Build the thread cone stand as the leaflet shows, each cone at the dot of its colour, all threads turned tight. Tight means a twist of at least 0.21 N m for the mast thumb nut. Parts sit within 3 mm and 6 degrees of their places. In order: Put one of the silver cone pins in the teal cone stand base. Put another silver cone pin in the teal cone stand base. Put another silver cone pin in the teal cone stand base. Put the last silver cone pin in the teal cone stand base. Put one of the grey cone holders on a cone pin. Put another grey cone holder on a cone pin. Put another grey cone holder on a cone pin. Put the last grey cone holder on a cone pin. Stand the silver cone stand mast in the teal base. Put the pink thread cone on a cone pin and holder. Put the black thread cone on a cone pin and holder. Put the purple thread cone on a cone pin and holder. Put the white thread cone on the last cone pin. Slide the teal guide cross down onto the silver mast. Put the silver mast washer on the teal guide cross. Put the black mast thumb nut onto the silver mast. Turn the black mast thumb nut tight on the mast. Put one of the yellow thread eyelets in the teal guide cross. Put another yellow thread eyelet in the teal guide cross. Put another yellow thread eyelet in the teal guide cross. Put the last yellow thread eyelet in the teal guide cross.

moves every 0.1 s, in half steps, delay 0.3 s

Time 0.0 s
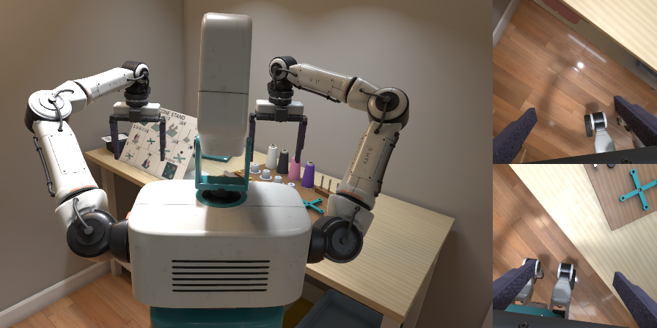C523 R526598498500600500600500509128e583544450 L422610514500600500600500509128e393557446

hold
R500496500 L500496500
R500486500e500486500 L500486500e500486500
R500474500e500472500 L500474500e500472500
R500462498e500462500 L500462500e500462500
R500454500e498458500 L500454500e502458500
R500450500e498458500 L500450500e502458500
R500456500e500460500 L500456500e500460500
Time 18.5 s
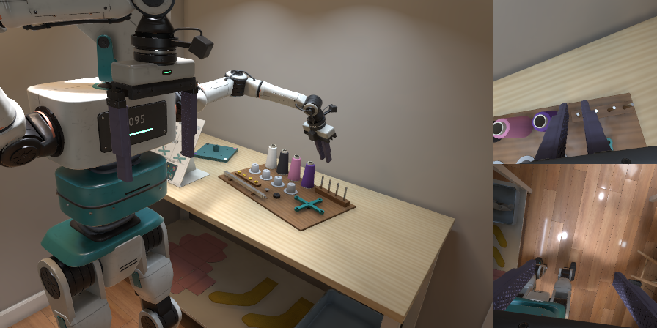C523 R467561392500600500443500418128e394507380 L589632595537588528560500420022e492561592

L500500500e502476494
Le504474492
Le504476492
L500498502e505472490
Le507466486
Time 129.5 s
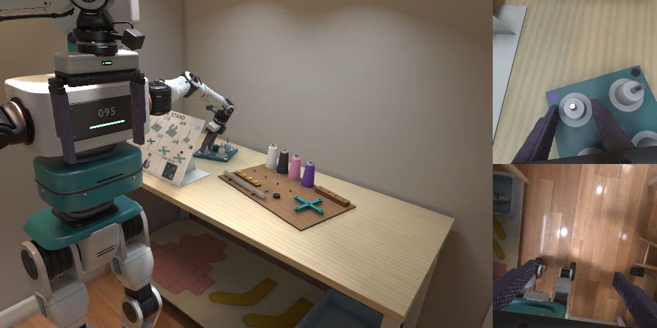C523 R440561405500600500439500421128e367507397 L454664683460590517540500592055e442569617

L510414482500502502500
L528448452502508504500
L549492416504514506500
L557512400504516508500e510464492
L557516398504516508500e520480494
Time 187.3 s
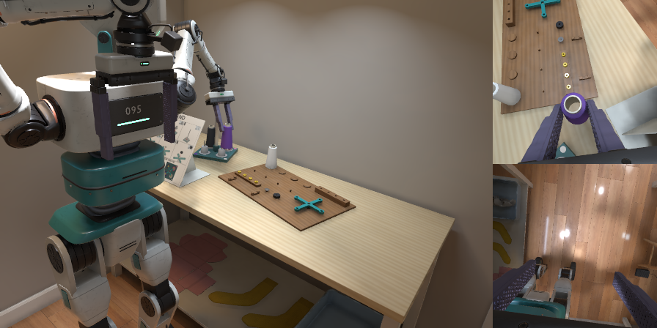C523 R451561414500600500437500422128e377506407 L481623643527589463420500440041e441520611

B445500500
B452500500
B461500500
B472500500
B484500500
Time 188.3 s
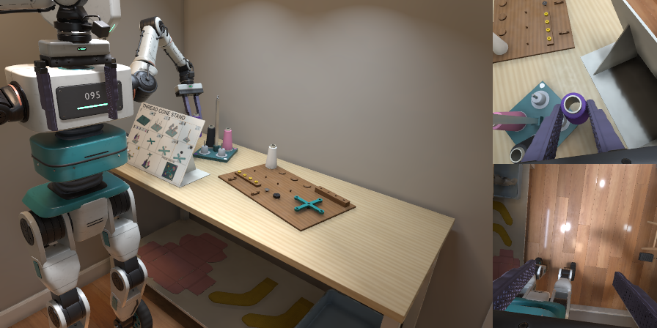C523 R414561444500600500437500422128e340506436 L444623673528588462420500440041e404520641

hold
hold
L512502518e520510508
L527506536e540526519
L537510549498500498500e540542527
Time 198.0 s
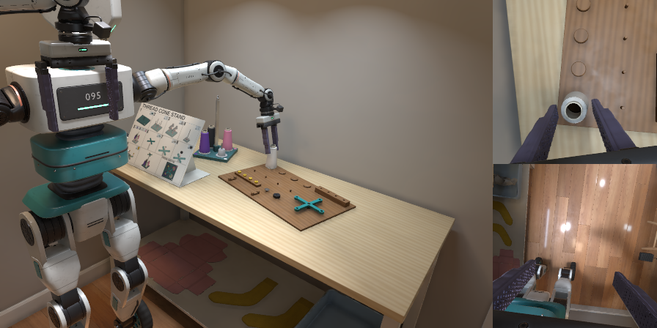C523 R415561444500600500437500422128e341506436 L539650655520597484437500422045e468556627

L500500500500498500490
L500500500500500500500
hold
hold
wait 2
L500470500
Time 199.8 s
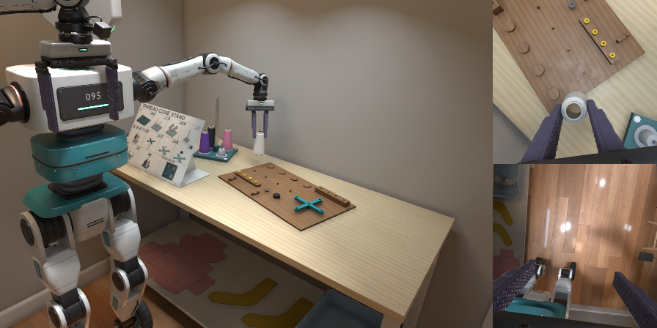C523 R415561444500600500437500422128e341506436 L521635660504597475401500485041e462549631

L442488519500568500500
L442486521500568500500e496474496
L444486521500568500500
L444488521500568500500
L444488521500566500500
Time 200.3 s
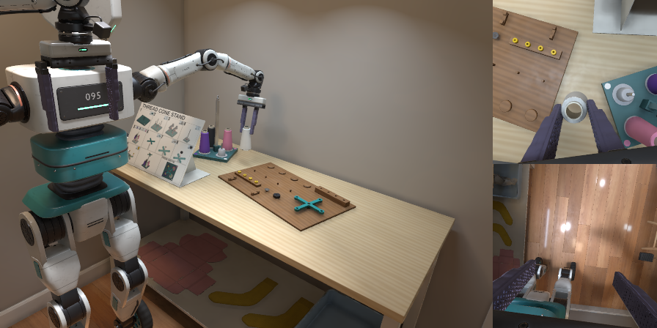C523 R415561444500600500437500422128e341506436 L505632665488597477412501548041e459546633

L446486523500566500500
L446486523500568500500
L446488523500568502500
L448488523500566502500
L452492523500562500500
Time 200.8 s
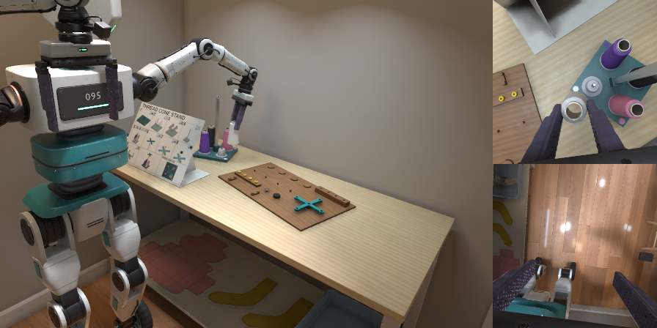C523 R415561444500600500437500422128e341506436 L489629672477597489460501591041e455535631

L464508517500546500500
L478522508500526500500
L492520504500512500500
hold
hold
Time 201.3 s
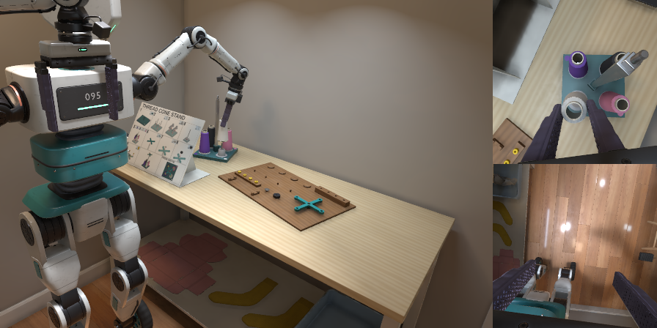C523 R414561444500600500437500422128e341506436 L477628677475597503512500599041e448525631

hold
L500516498500498502500
L500534498
L502548500
L502552500
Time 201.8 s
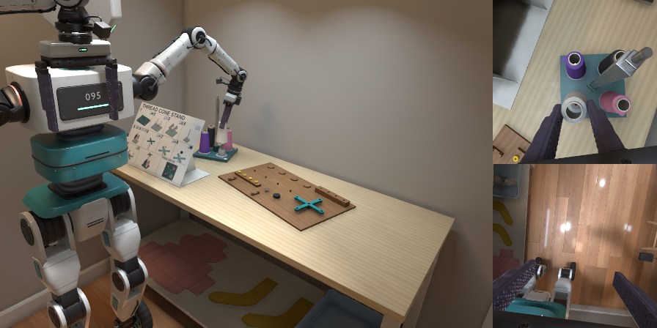C523 R414561444500600500437500422128e341506436 L477630677475597504515500599041e447525631

L500548500
L500540500502500500500
L500530500
L500520498
L500508500
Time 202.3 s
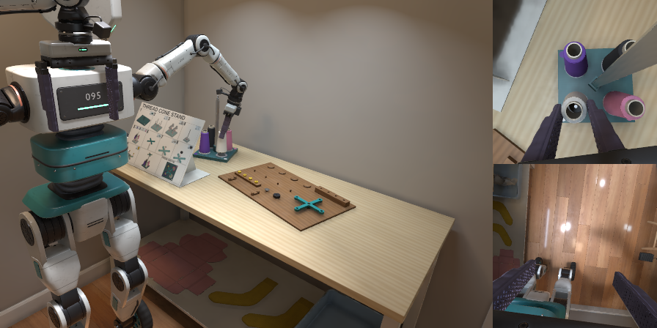C523 R415561444500600500437500422128e341506436 L477644677474596504515500599041e451532634

L500502500
hold
hold
L500502500500500500521
hold
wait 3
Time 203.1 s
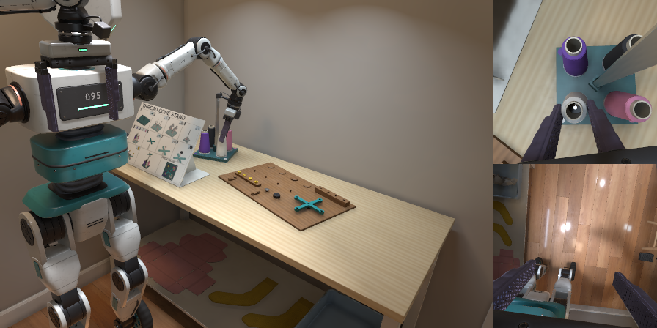C523 R414561444500600500437500422128e341506436 L477647677474596504515500599041e452535634

hold
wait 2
L500472500
L502444496
L514434480498512498500
L525442458496528498500
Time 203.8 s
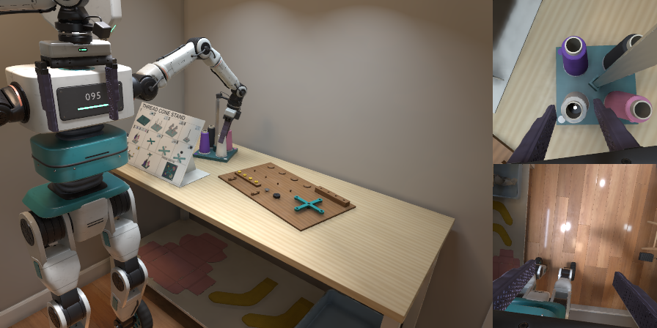C523 R415561444500600500437500422128e341506436 L477648677474596504515500599062e452535634

L545466433492544496500
L559492413490558494500e500470476
L562504403490564492500
L562504401490564492500
L564502403488564492500
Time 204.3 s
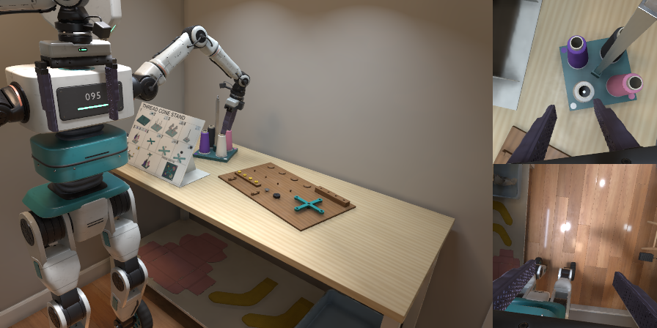C523 R414561444500600500437500422128e341506436 L483634668477597506535502594062e448524629

L564502403488564492500
L564504401488562492500
L562504401490562492500
L562502399490562492500e522520496
L560502403488562492500e526524496
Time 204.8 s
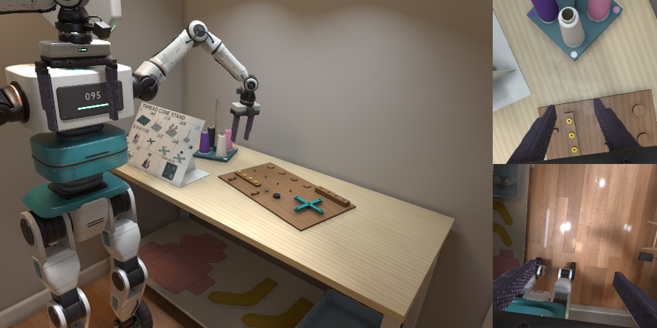C523 R414561444500600500437500422128e341506436 L501634640489599508584505555062e450521626

L553502417490554494500
L541502435492540494500
L523502464494522496500
hold
hold
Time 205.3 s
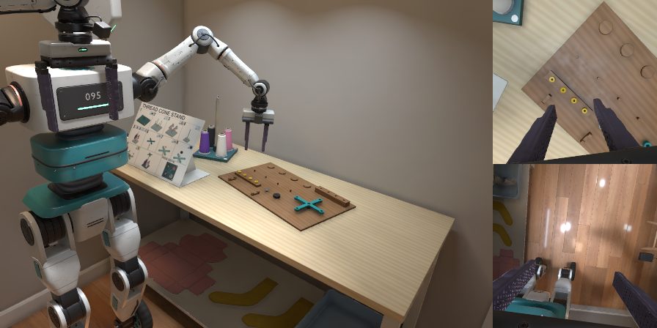C523 R415561444500600500437500422128e341506436 L517635614498600502600502499062e457527625

hold
B501500500
B507500500
B519500500
B532500501
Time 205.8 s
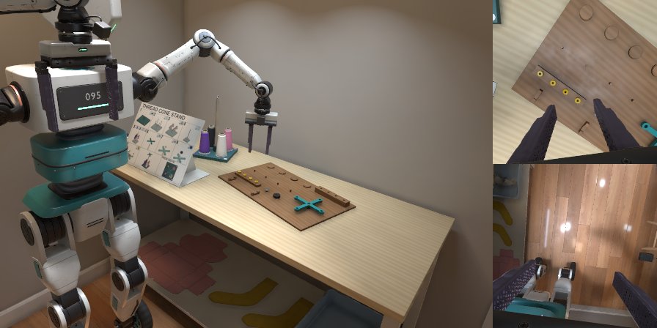C523 R414561444500600500437500422128e341506436 L520635609500600500599500489062e458529625

L504502496 B543500501
B552500501
B558500501
B561500501
B560500501
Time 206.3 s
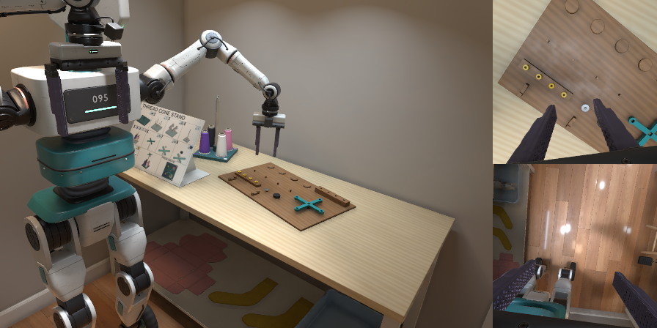C523 R425561436500600500437500422128e351506428 L530635601500600500599500489062e468529617

B557500500
B551500500
B542500501
B531500501
B519500500
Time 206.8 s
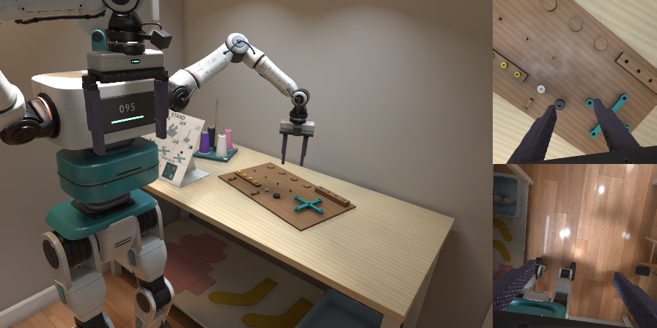C523 R451561415500600500437500422128e377506407 L556635581499600500599500490062e493529596

hold
hold
hold
hold
hold
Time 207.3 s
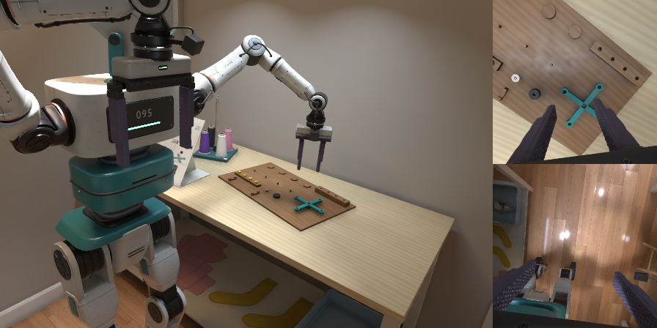C523 R463561405500600500438500422128e389506398 L568635571499600500599501490062e505529587

hold
hold
hold
hold
L504522490
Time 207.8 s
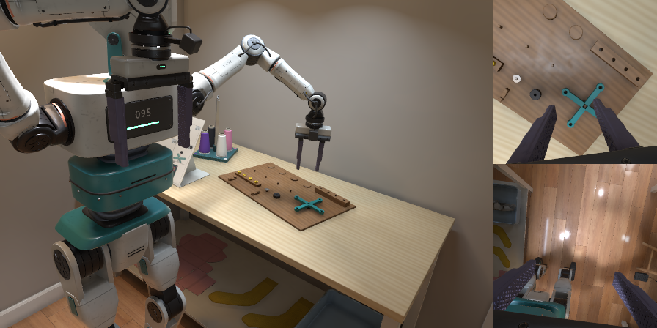C523 R462561406500600500438500422128e389506398 L567635572500600500599500490062e505529587

L508546478
L510566470
L512578464
L512582462
L512576464500500498500e538542474
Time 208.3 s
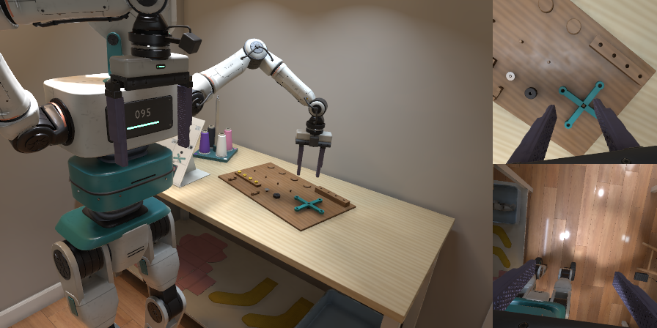C523 R462561406500600500438500422128e389506398 L568642569499600500599501490062e507532587

L510562474
L506546486
L502524494
hold
hold
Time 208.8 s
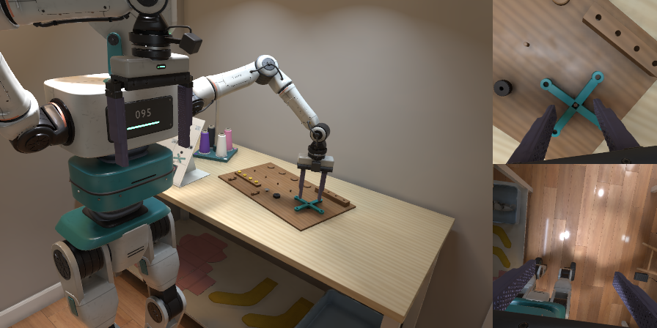C523 R463561406500600500438500422128e389506398 L571662560499600500599501489062e518544581

L500500500
L500502500
L500506500500502500500
L500508500
L500510500
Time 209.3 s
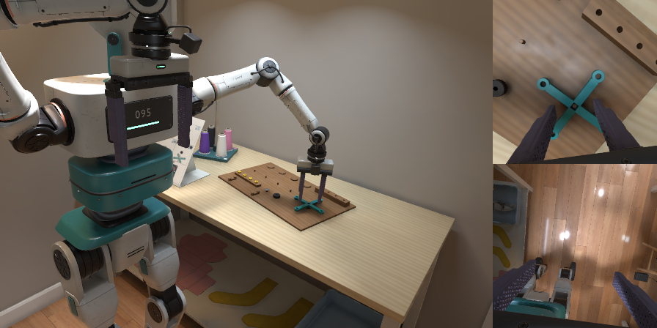C523 R462561406500600500438500422128e389506398 L571664560500600500599500489062e519546580

L500512500
L500512500
L500512500
L500510500
L500510500
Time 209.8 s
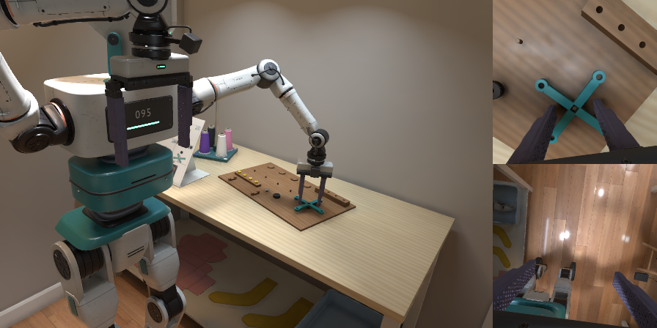C523 R463561406500600500438500422128e389506398 L571667560500600500599500489062e520548580

L500506500
hold
hold
L500500500500500498460
L500500500500500500460
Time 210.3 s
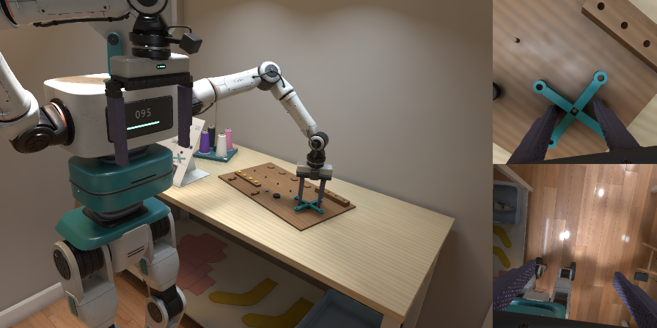C523 R463561406500600500438500422128e389506398 L571669560500600500599500489062e520549579

L500500500500500500460
hold
L500500500500500500460
L500500500500500500490
L500500500500500500490
